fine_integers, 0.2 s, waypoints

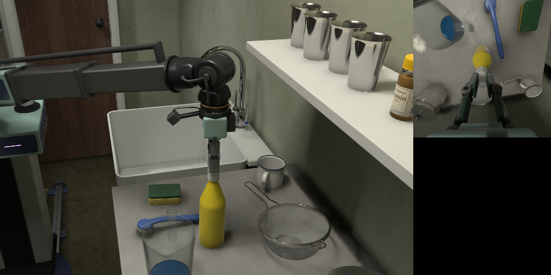R 647 663 241, 2 1 -100, -97 23 -2, 18. Base. Camera 1453 412 770, -84 24 -48, 27 96 2
64714,66282,24062,-19412,24449,-74,1783,0,0,0

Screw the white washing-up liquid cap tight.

64911,66510,21763,-19347,24675,-13,1661,-11,-1,0
